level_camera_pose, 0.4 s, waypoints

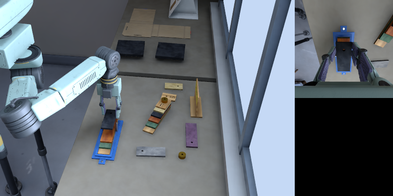R -130 883 1041, 0 100 0, 99 0 -11, 45. Base. Camera 971, 1 62 79, 100 -2 0
R467721510500600500599500489045 B500500500

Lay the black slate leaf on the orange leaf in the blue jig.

R467723510500600500599500489035
